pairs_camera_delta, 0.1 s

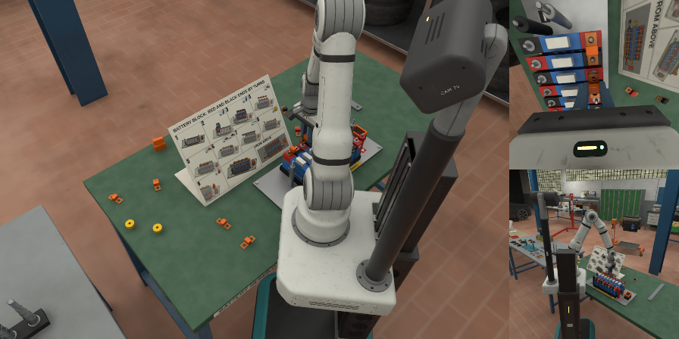R 182 -115 1378, 0 65 76, -65 -57 49, 19. Base. Camera 1117, -1 -65 -76

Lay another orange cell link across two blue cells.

position x=+0 y=+1 z=+2 rotation rx=+0.4 ry=+0.1 rz=-0.8 grip=-9 | base forward=+0 left=+0 turn_left=+0.0
